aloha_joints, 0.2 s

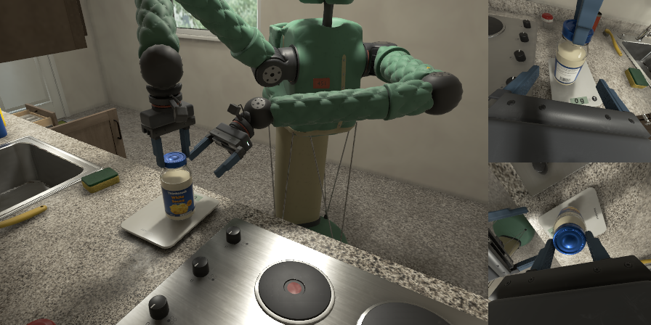R joints -16 137 -6 100 -46 62 149, 681 -633 194, 0 0 -100, 55 -83 0, 59. L joints 93 -11 -94 91 -147 45 -110, 637 -558 144, 46 -78 -42, -86 -50 0, 110. Torso joints 667. Camera 1392 -593 556, -86 16 -48, 19 98 -2
[1.617, -0.183, -1.635, 1.592, -2.560, 0.785, -1.920, 1.00, -0.277, 2.384, -0.109, 1.740, -0.794, 1.089, 2.603, 0.54, 0.667]

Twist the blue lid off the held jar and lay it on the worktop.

[1.604, -0.237, -1.650, 1.487, -2.552, 0.737, -1.943, 1.00, -0.275, 2.385, -0.109, 1.740, -0.793, 1.091, 2.603, 0.45, 0.667]
